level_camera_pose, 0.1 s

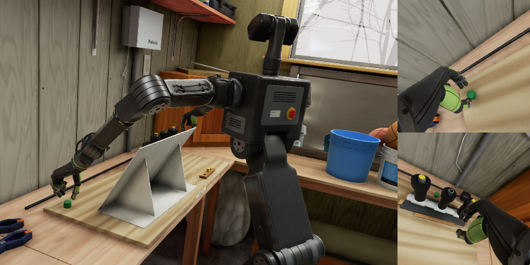R -11 393 1595, -6 100 -7, -83 -1 56, 25, tips 15 27 124, 24 67 125, 6 67 125, -10 40 66, -22 39 60. L -394 519 1007, 0 100 0, 96 0 -27, 32, tips 14 -23 124, 23 -70 126, 6 -70 125, -10 -40 66, -21 -39 60. Base. Camera 584, 3 24 97, 99 -12 0
R497598649494600493417499556025t500500500i500500500m500500500r500500500l500500500 L402630502500600500596500473032t500500500i500500500m500500500r500500500l500500500 B500500500

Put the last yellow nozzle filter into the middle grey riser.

R505605640496600495417499556025t499500500 Lr500501500l501500500
